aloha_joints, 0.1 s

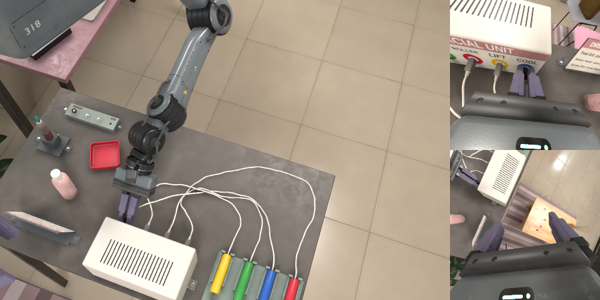R joints 47 115 -53 144 -46 -3 -113, 344 -396 1025, 47 14 -87, 78 -53 34, 94. L joints 28 18 -79 96 -14 -29 -143, 355 -175 765, 28 -75 -60, -94 -35 0, 11. Torso joints 727. Base. Camera 772 -318 1833, -29 37 -88, 77 64 2
[0.489, 0.314, -1.372, 1.672, -0.250, -0.512, -2.504, 0.12, 0.814, 2.010, -0.921, 2.508, -0.810, -0.046, -1.969, 1.00, 0.727, 0.000, 0.000, 0.000]

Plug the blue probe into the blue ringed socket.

[0.488, 0.314, -1.373, 1.673, -0.250, -0.512, -2.504, 0.26, 0.814, 2.010, -0.921, 2.508, -0.810, -0.046, -1.969, 1.00, 0.727, 0.000, 0.000, 0.000]
